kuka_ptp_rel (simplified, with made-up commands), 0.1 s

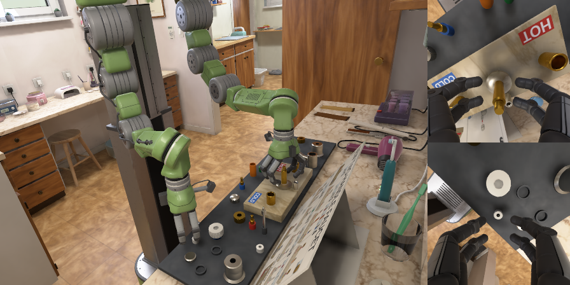R joints 24 -16 30 93 128 137 145, 384 -331 59, 0 0 -100, 76 -65 0, 41, tips 18 -29 147, 18 28 147, -18 28 147, -18 -28 147. L joints -24 10 35 52 139 120 43, 524 -3 68, 1 0 -100, 51 86 0, 49, tips 19 32 130, 18 -33 130, -18 -34 131, -18 32 130. Torso joints 785. Base. Camera 816 -739 593, -54 72 -43, 82 56 -10

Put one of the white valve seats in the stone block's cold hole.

R: GRIP(41.3)
L: PTP_REL {A1 -0.02, A2 0.04, A3 0.00, A4 -0.01, A5 -0.04, A6 0.07, A7 -0.02}
L: GRIP(49.0)
